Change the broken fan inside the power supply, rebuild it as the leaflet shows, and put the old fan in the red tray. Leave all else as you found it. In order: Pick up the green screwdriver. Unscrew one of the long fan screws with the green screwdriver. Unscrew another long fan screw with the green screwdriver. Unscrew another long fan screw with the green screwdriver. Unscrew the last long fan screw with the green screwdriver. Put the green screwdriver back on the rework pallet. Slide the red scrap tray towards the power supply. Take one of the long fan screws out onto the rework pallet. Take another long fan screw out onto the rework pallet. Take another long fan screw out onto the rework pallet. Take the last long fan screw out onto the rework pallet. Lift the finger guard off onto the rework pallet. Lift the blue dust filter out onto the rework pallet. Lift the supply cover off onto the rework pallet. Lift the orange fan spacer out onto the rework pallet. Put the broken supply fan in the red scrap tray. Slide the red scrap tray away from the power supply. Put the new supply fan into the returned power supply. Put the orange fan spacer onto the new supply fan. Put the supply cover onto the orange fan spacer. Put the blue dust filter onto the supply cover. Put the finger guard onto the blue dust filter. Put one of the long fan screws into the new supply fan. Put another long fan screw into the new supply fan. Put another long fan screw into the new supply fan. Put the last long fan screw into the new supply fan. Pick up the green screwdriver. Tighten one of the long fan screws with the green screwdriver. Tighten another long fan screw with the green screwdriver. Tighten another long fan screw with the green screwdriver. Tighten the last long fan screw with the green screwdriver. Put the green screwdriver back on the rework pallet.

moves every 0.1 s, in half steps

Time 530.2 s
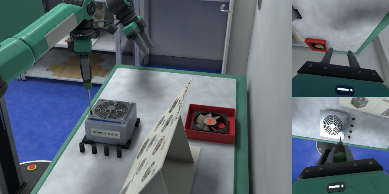C531 R455632508501600500522500402029e410591428 L505647591555582483530500595050e469592693

R497498501498392499500
R498498499498392499500e502506501
R498498499498392499500
R498498499497394501500
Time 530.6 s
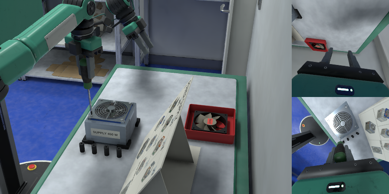C531 R455632508501600500581499441029e410593428 L505647591555582483530500595050e469592693

R497498501497394501500
R497498501500392500500e500508500
R498498499500392500500
R498498499498394499500
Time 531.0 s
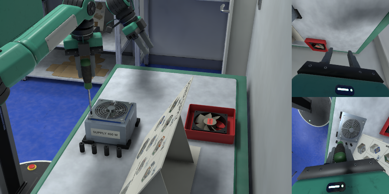C531 R455632508500600500598499519029e410595428 L505647591555582483530500595050e469592693

R498498499498394499500e504504502
R499498502498392499500
R499498502498392499500
R499498502497394501500
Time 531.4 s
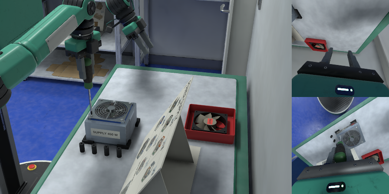C531 R455632508501600500544500590029e411596428 L505647591555582483530500595050e469593693

R497498501497394501500e503504499
R497498501498392499500
R497500501498400499500
R497504501500438500500
